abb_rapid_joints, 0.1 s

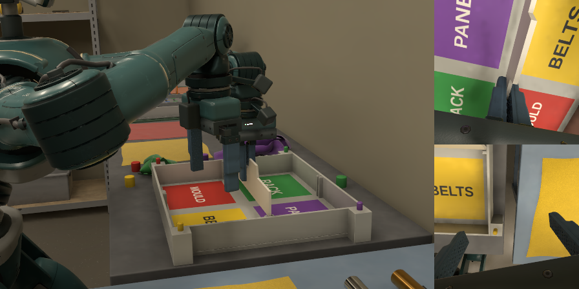R joints 108 70 -88 126 -75 101 -138, 344 -277 155, 1 0 -100, 27 -96 0, 110. L joints 96 -1 -92 76 96 -89 -13, 447 -81 82, 0 1 -100, -100 0 0, 3. Torso joints 307. Base. Camera 208 -1035 401, 18 95 -25, 98 -20 -4
T_ROB_R: MoveAbsJ [107.7,70.2,-88.5,125.9,-74.6,100.8,-138.4], vmax, fine, tool0;
T_ROB_R: g_MoveTo 110.0;
T_ROB_L: MoveAbsJ [95.9,-0.7,-92.4,76.1,96.2,-89.4,-13.2], vmax, fine, tool0;
T_ROB_L: g_MoveTo 3.3;
Set_torso [307.1];
Set_base [0.0,0.0,0.0];

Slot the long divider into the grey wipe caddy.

T_ROB_R: MoveAbsJ [107.6,70.3,-88.5,125.9,-74.7,100.8,-138.5], vmax, fine, tool0;
T_ROB_L: MoveAbsJ [95.3,-0.8,-92.8,76.0,95.7,-89.0,-13.2], vmax, fine, tool0;
T_ROB_L: g_MoveTo 0.0;
Set_base [0.0,-0.1,0.0];
